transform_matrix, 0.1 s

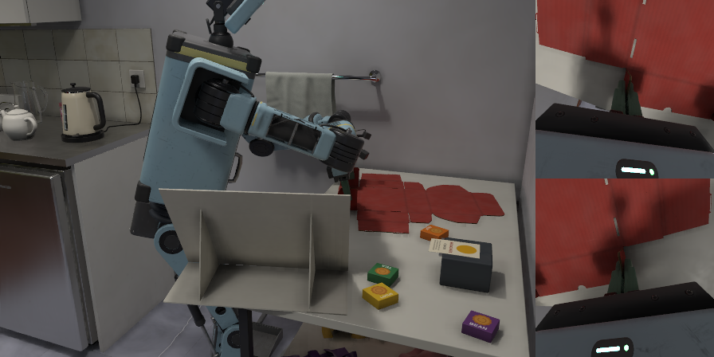R 452 -10 49, 24 -9 -97, -32 -95 1, 2. L 528 206 46, 22 -7 -97, -32 -95 -1, 2. Base. Camera -4 -1497 641, 12 94 -32, 99 -14 -3
right matrix: 0.915 -0.323 0.242 0.452 -0.309 -0.946 -0.092 -0.010 0.259 0.010 -0.966 0.049; gripper: 0.002
left matrix: 0.920 -0.323 0.221 0.528 -0.316 -0.946 -0.068 0.206 0.231 -0.007 -0.973 0.046; gripper: 0.002
base: 0.000 0.000 0.000

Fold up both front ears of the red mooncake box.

right matrix: 0.945 -0.222 0.242 0.423 -0.212 -0.975 -0.066 -0.036 0.250 0.011 -0.968 0.049; gripper: 0.000
left matrix: 0.946 -0.231 0.227 0.478 -0.227 -0.973 -0.047 0.186 0.231 -0.007 -0.973 0.045; gripper: 0.000
